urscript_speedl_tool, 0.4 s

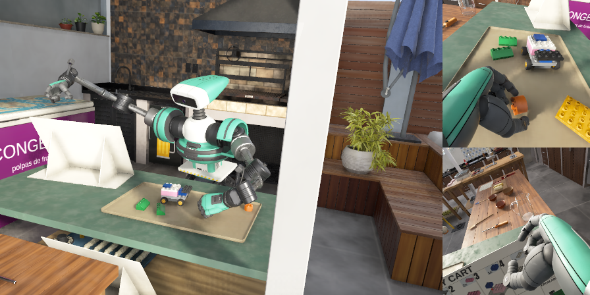R -708 229 1537, 57 57 -59, -72 1 -69, 22, tips 16 21 106, 17 73 107, 6 44 74, -10 40 66, -22 39 59. L -6 543 1165, -7 74 67, 100 3 7, 25, tips 15 -19 124, 15 -75 125, 7 -43 74, -10 -40 66, -21 -39 60. Base. Camera 568, 2 25 97, 100 -7 0

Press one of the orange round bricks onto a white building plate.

speedl(in_tool([0.000, 0.000, 0.000, 0.00, 0.00, 0.00]), a=5) # right
rq_move(194) # right
set_thumb([0.000, 0.000, 0.000]) # right
set_index([0.000, 0.000, 0.000]) # right
set_middle([0.000, 0.000, 0.000]) # right
set_ring([0.000, 0.000, 0.000]) # right
set_little([0.000, 0.000, 0.000]) # right
speedl(in_tool([0.000, 0.000, 0.000, 0.00, 0.00, 0.00]), a=5) # left
rq_move(208) # left
set_thumb([-0.001, -0.012, 0.000]) # left
set_index([0.000, 0.010, 0.000]) # left
set_middle([0.000, 0.000, 0.000]) # left
set_ring([0.000, 0.000, 0.000]) # left
set_little([0.000, 0.000, 0.000]) # left
set_base([0.000, 0.000, 0.000])
